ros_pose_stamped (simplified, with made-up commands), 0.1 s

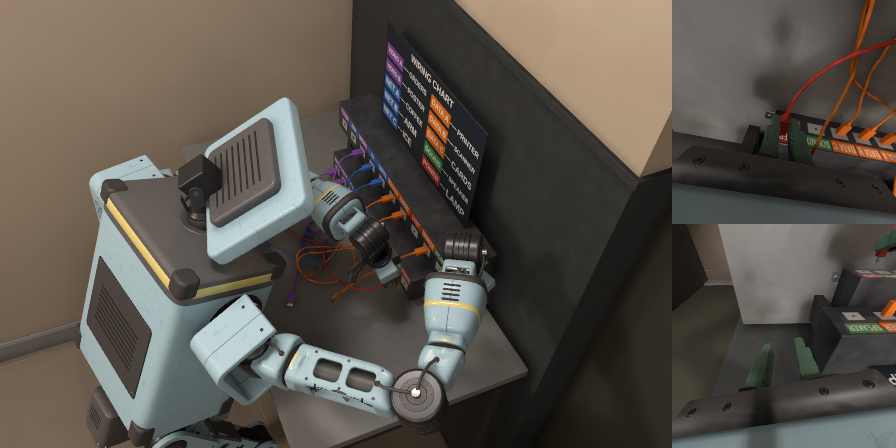R 534 -384 233, 35 0 -94, 1 100 1, 30. L 484 -178 97, 31 -9 -95, 27 96 0, 12. Base. Camera -240 -874 1388, 42 53 -74, 79 -61 1
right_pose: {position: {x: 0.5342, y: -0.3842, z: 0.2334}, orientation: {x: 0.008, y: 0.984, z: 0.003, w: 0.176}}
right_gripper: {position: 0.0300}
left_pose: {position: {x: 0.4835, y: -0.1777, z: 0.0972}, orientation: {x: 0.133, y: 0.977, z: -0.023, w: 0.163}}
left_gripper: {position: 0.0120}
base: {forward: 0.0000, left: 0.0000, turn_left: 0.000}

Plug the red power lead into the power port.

right_pose: {position: {x: 0.5341, y: -0.3842, z: 0.2336}, orientation: {x: 0.007, y: 0.984, z: 0.003, w: 0.176}}
left_pose: {position: {x: 0.4950, y: -0.1727, z: 0.0593}, orientation: {x: 0.132, y: 0.978, z: -0.026, w: 0.161}}
left_gripper: {position: 0.0000}
base: {forward: -0.0002, left: 0.0000, turn_left: 0.000}
